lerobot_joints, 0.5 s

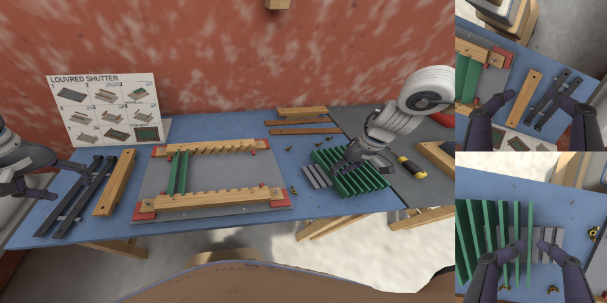R joints 119 61 -129 108 -73 8 36, 345 -429 75, 0 0 -100, -12 99 0, 18, tips 0 -17 146, 0 17 146. L joints 143 54 -130 126 -77 26 90, 307 360 188, 0 0 -100, -43 90 0, 53, tips 0 35 146, 0 -35 146. Torso joints 514. Base. Camera 97 -8 529, 65 -7 -76, -10 -99 0
{"right_j1.pos": 118.8, "right_j2.pos": 61.5, "right_j3.pos": -128.7, "right_j4.pos": 107.7, "right_j5.pos": -72.9, "right_j6.pos": 8.3, "right_j7.pos": 36.4, "right_grip.pos": 14, "right_thumb_x.pos": 0.0, "right_thumb_y.pos": -17.4, "right_thumb_z.pos": 145.9, "right_index_x.pos": 0.0, "right_index_y.pos": 17.1, "right_index_z.pos": 146.4, "left_j1.pos": 143.4, "left_j2.pos": 54.1, "left_j3.pos": -130.3, "left_j4.pos": 126.2, "left_j5.pos": -77.2, "left_j6.pos": 25.6, "left_j7.pos": 89.9, "left_grip.pos": 42, "left_thumb_x.pos": 0.0, "left_thumb_y.pos": 35.3, "left_thumb_z.pos": 146.3, "left_index_x.pos": 0.0, "left_index_y.pos": -34.7, "left_index_z.pos": 146.2, "t1.pos": 513.5, "forward.pos": 0.0, "left.pos": 0.0, "turn_left.pos": 0.0}

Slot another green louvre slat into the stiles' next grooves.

{"right_j1.pos": 113.5, "right_j2.pos": 61.2, "right_j3.pos": -129.5, "right_j4.pos": 106.2, "right_j5.pos": -68.1, "right_j6.pos": 4.9, "right_j7.pos": 35.6, "right_grip.pos": 6, "right_thumb_x.pos": 0.0, "right_thumb_y.pos": -10.3, "right_thumb_z.pos": 145.9, "right_index_x.pos": 0.0, "right_index_y.pos": 11.3, "right_index_z.pos": 146.4, "left_j1.pos": 143.5, "left_j2.pos": 54.1, "left_j3.pos": -130.3, "left_j4.pos": 126.2, "left_j5.pos": -77.2, "left_j6.pos": 25.7, "left_j7.pos": 89.9, "left_grip.pos": 43, "left_thumb_x.pos": 0.0, "left_thumb_y.pos": 35.3, "left_thumb_z.pos": 146.4, "left_index_x.pos": 0.0, "left_index_y.pos": -35.7, "left_index_z.pos": 146.2, "t1.pos": 513.4, "forward.pos": -0.1, "left.pos": 0.1, "turn_left.pos": 0.0}
